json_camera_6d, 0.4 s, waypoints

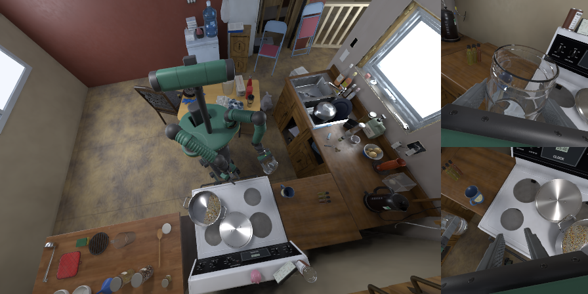R 109 237 1050, 45 59 67, -63 74 -23, 40. L 435 180 1244, 53 84 6, -83 54 -16, 91. Base. Camera 1528, -7 -39 -92
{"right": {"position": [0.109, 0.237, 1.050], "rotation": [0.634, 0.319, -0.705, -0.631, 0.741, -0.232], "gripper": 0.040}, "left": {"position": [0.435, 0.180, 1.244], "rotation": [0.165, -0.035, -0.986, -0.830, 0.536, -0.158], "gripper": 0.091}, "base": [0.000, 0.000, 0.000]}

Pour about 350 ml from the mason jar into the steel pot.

{"right": {"position": [0.114, 0.230, 1.051], "rotation": [0.637, 0.316, -0.703, -0.631, 0.738, -0.239], "gripper": 0.040}, "left": {"position": [0.441, 0.174, 1.246], "rotation": [0.166, -0.037, -0.985, -0.830, 0.534, -0.160], "gripper": 0.081}, "base": [-0.029, -0.048, -0.081]}
